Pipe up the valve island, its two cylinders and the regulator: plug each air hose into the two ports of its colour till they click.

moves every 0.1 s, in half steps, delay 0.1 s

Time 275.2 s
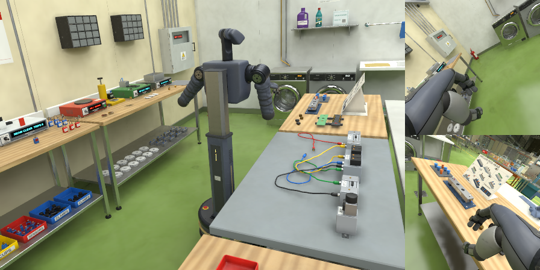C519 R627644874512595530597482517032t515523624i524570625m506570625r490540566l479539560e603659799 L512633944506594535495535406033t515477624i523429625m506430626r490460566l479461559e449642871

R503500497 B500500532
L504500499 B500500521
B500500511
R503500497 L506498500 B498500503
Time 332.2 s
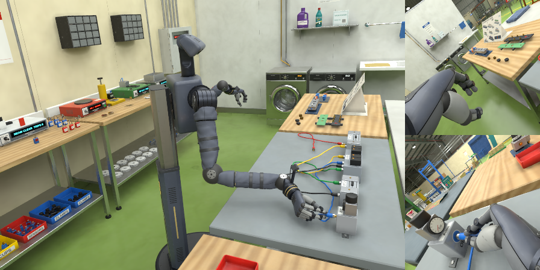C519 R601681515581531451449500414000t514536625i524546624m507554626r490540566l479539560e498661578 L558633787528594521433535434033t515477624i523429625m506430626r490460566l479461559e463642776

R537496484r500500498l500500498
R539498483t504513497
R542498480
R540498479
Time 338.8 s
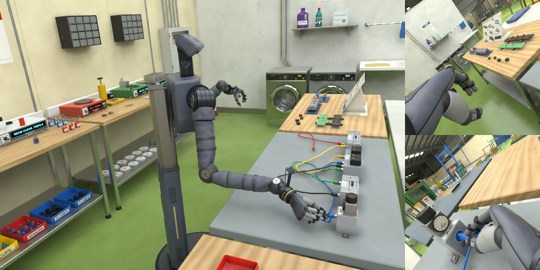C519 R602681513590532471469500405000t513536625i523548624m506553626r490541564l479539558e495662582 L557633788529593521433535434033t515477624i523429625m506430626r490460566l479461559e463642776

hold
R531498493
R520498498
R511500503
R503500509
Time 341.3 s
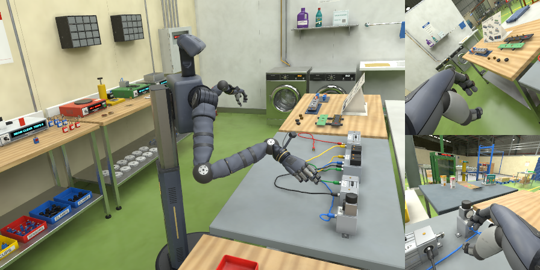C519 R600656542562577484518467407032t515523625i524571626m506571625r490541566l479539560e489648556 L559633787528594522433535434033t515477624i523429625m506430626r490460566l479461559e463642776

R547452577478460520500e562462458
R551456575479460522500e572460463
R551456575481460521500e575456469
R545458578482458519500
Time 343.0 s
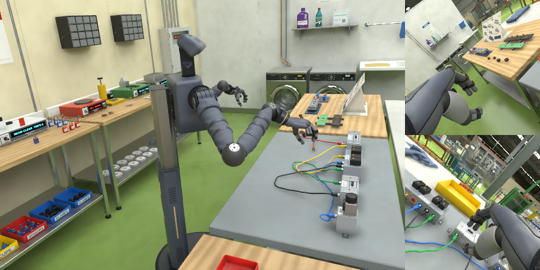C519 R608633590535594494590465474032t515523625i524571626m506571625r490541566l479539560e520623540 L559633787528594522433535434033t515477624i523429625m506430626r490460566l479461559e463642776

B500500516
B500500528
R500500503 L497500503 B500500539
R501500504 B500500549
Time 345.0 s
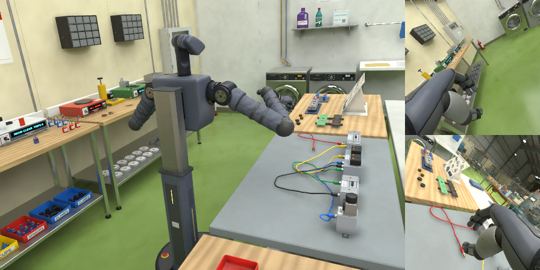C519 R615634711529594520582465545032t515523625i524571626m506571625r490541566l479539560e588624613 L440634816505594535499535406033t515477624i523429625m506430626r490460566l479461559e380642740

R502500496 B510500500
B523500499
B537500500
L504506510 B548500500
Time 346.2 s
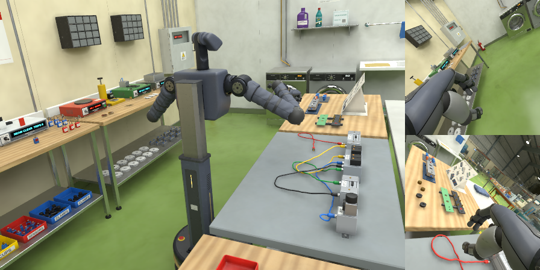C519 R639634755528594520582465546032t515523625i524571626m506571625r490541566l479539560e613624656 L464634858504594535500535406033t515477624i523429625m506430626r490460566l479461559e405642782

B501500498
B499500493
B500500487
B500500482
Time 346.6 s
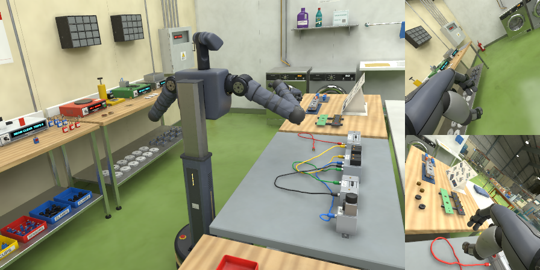C519 R640633755529594521582465545032t515523625i524571626m506571625r490541566l479539560e614624657 L465633859505593535499535406033t515477624i523429625m506430626r490460566l479461559e406642784

B500500477
R501500499 L503500500 B500500473
B500500468
R499498496 B500500464
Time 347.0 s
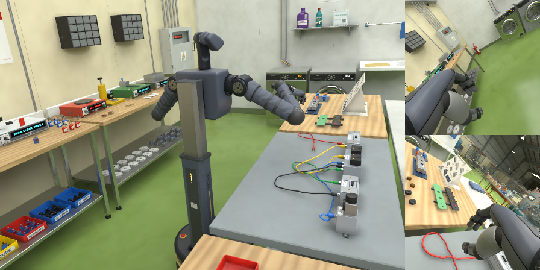C519 R644634746530594519585465540032t515523625i524571626m506571625r490541566l479539560e610624649 L476633861507594535493535407033t515477624i523429625m506430626r490460566l479461559e412642790

B500500459
B500500455
B500500451
R500500497 B500500447
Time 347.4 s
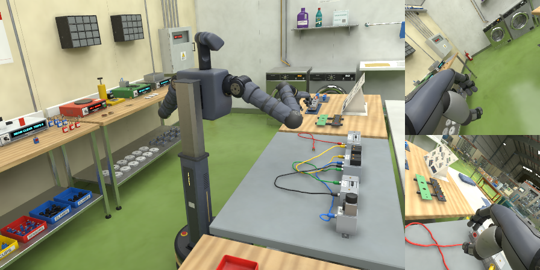C519 R648634726532594515589465529032t515523625i524571626m506571625r490541566l479539560e603623635 L496633862511594534482535408033t515477624i523429625m506430626r490460566l479461559e423642799

B500500443
L501500499 B500500439
B500500435
B500500432
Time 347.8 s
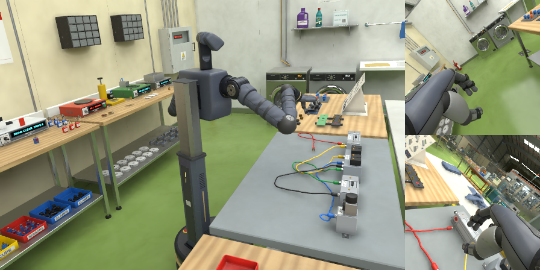C519 R650634699534594509593465514032t515523625i524571626m506571625r490541566l479539560e590623617 L523633858516594531467535412033t515477624i523429625m506430626r490460566l479461559e441642809

B500500429
B500500427
R499500499 B500500424
B500500422
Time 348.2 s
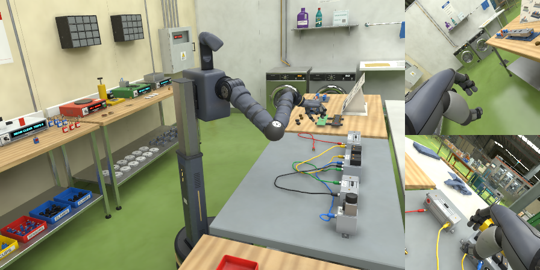C519 R645634665535594502594465494032t515523625i524571626m506571625r490541566l479539560e569623598 L555633848523594527449535421033t515477624i523429625m506430626r490460566l479461559e464642817

B500500420
B500500418
B500500416
L501498499 B500500414
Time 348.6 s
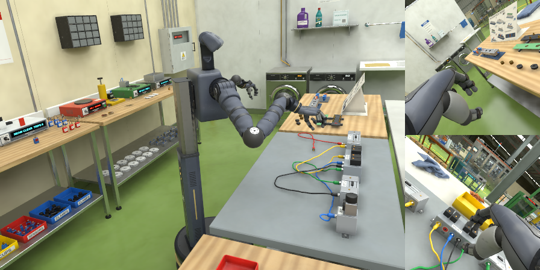C519 R632634629534594493589465472032t515523625i524571626m506571625r490541566l479539560e542623582 L588633828528594521432535436033t515477624i523429625m506430626r490460566l479461559e493642820

R499500499 B500500414
L500500500 B500500413
B500500413
B500500412
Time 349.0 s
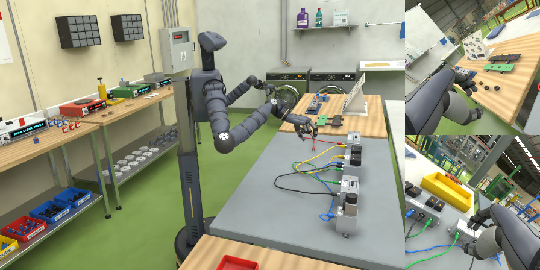C519 R608634595532594485579465450032t515523625i524571626m506571625r490541566l479539560e509623573 L618633799533594513417535456033t515477624i523429625m506430626r490460566l479461559e523642815

B500500413
B500500413
B500500414
B500500415
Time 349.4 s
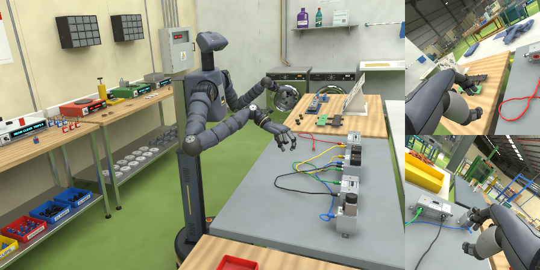C519 R576634568527594477563465431032t515523625i524571626m506571625r490541566l479539560e474623572 L638633762535594504409535479033t515477624i523429625m506430626r490460566l479461559e551642803

B500500417
B500500418
B500500420
B500500422
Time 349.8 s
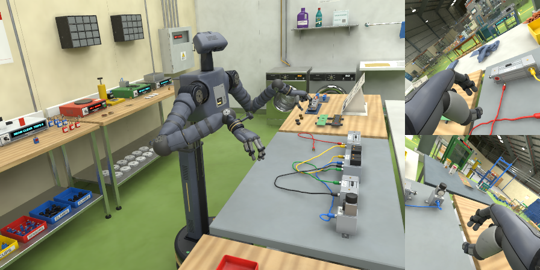C519 R540634551520594471544465417032t515523625i524571626m506571625r490541566l479539560e442623581 L649633723535594495406535502033t515477624i523429625m506430626r490460566l479461559e575642784

B500500425
B500500427
B500500430
B500500434
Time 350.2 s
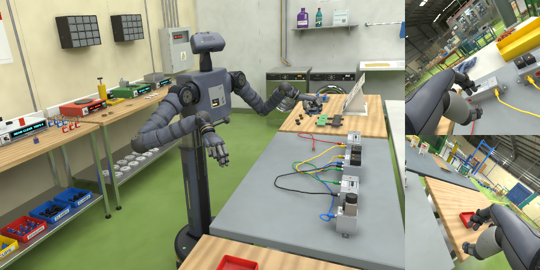C519 R504634544513594467524465409032t515523625i524571626m506571625r490541566l479539560e416623595 L649633687533594487409535524033t515477624i523429625m506430626r490460566l479461559e591642763

L500500503 B500500438
R503498500 B500500441
B500500444
R500500500 B500500448
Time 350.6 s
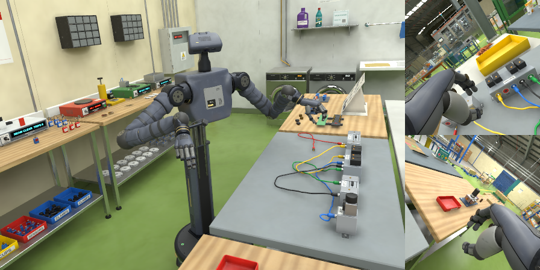C519 R474634544506594465506465406032t515523625i524571626m506571625r490541566l479539560e397623611 L643633657530594481416535541033t515477624i523429625m506430626r490460566l479461559e601642743

B500500452
B500500457
B500500461
R503500500 L501500501 B500500466
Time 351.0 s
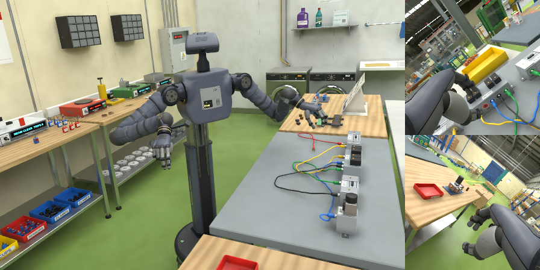C519 R451634548501594465492465407032t515523625i524571626m506571625r490541566l479539560e384623626 L635633635527594477423535553033t515477624i523429625m506430626r490460566l479461559e606642726

B500500471
B500500476
B500500480
B500500485
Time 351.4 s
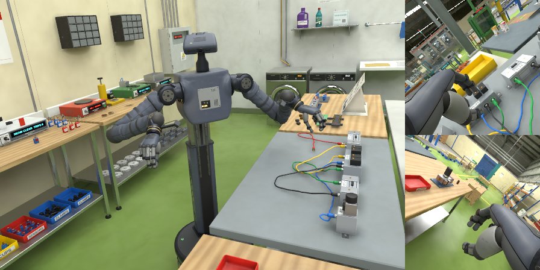C519 R437634553498594465484465408032t515523625i524571626m506571625r490541566l479539560e378624636 L628633622524594474428535559033t515477624i523429625m506430626r490460566l479461559e607642716

R503498500 L500500503 B500500490
B500500495
L501500501
hold
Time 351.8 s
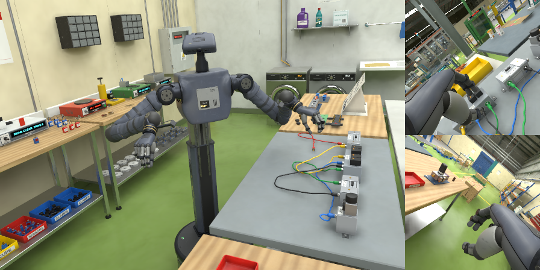C519 R432633554497594465480465408032t515523625i524571626m506571625r490541566l479539560e376624639 L625633618524594474430535562033t515477624i523429625m506430626r490460566l479461559e608642712

hold
L503500500
L520504504
L545510510500498500500
L570520525500486503500
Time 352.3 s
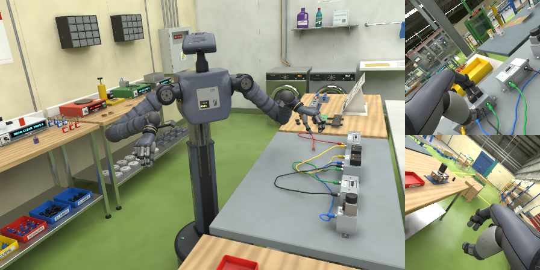C519 R432634554497594465480465408032t515523625i524571626m506571625r490541566l479539560e376624639 L627634618524594474430535562033t515477624i523429625m506430626r490460566l479461559e608642713

L585526541498474504500
L584530558497468506500
L578532569498464504500
L565532579497464503500
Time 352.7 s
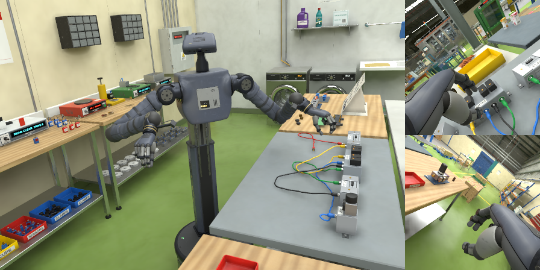C519 R432633554497594465481465408032t515523625i524571626m506571625r490541566l479539560e376624639 L644639627524594477420533550033t515477624i523429625m506430626r490460566l479461559e605643719

L556532587497464503500e467512541
L546532594498462504500e465512541
L539532595499462501500e461516537
L535534596499462501500
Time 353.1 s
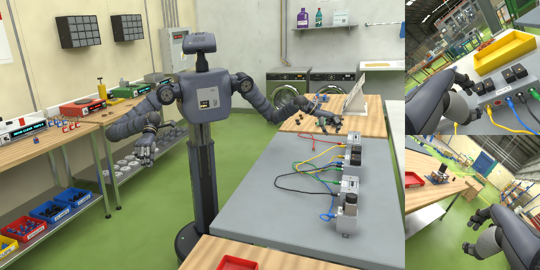C519 R432633554497594465481465408032t515523625i524571626m506571625r490541566l479539560e376624639 L657646645527594482408531525033t515477624i523429625m506430626r490460566l479461559e598646728

L531536597499462501500
L532536596496462501500
L536538595496462501500
L541538593496460501500e470510512
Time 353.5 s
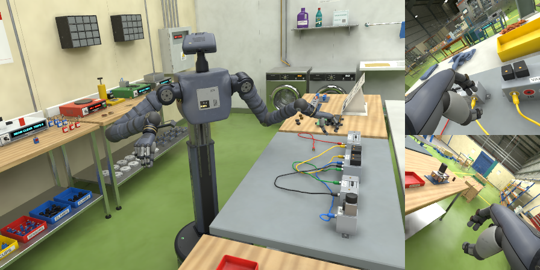C519 R432633554497594465481465408032t515523625i524571626m506571625r490541566l479539560e376624639 L665654666530594487405530498033t515477624i523429625m506430626r490460566l479461559e588651735

L546540591496458498500e477508505
L551540587496458498500e485510495
L554542584493460498500e491510487
L555544583493458498500e499510482
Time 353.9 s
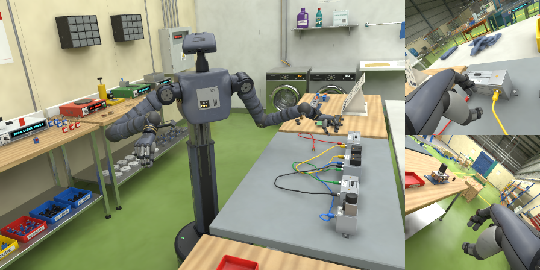C519 R432633555497594465481465408032t515523625i524571626m506571625r490541566l479539560e376624639 L675662687533594493410529468033t515477624i523429625m506430626r490460566l479461559e582653736

L555546580492456497500e507508475
L555548577492456497500
L551552573493456496500
L539550554493464496500
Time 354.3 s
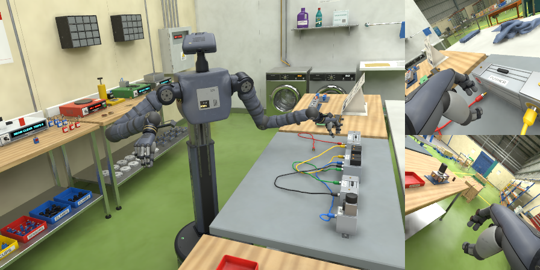C519 R432633554497594465481465408032t515523625i524571626m506571625r490541566l479539560e376624639 L687672704536593498425527440033t515477624i523429625m506430626r490460566l479461559e583654731

L524542532496474496500
L511522515497486497500
L503506503
hold
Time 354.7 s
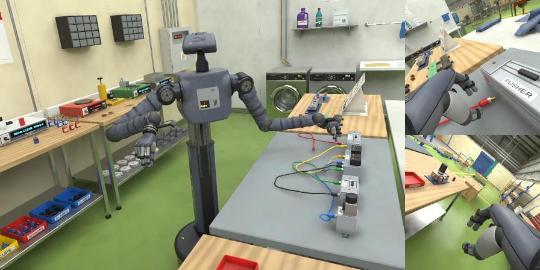C519 R432633554497594465481465408032t515523625i524571626m506571625r490541566l479539560e376624639 L693681713538593502440526425033t515477624i523429625m506430626r490460566l479461559e585655725

hold
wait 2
L501500499
hold
hold
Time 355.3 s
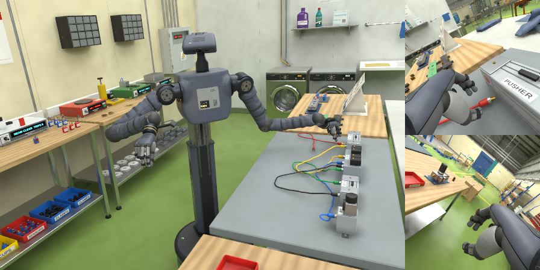C519 R432633554497594465481465408032t515523625i524571626m506571625r490541566l479539560e376624639 L693681713538592502440526425033t515477624i523429625m506430626r490460566l479461559e586655725

hold
L514510500499498517500t500497500i500501500m500502500
L525522501497498532500t501488498i500506499m500506498r500500498l500500499
L528526501497498541500t500496499i500502500m500503499r500500499l500501500
L523528501499498542500t501487497i499507499m500507498r500500498l500500498
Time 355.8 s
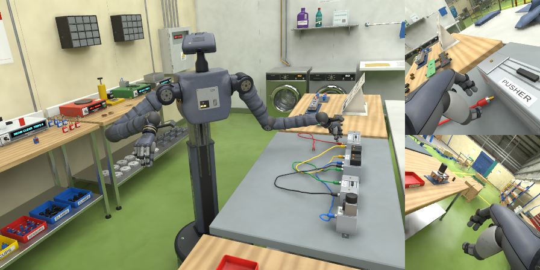C519 R432633555497594465480465408032t515523625i524571626m506571625r490541566l479539560e376624639 L695683713527596502438519424027t515474624i523431625m506432625r490460566l479461559e592653722

L514524500497498535500t499505501i500499501m500498501r500500501l500500501
L507522502498498524500
L503518500
L501512501500500503500
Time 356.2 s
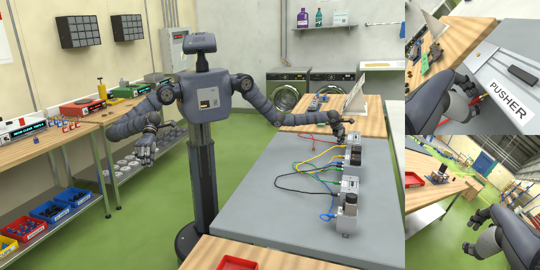C519 R432633554497594465481465408032t515523625i524571626m506571625r490541566l479539560e376624639 L698689713501600500436501423023t515471624i523433626m506433625r490460565l478461559e603646716

L500506500
hold
Li500499500
Lt501500500
Lt501495500i500505500m500504500
Lm500505500
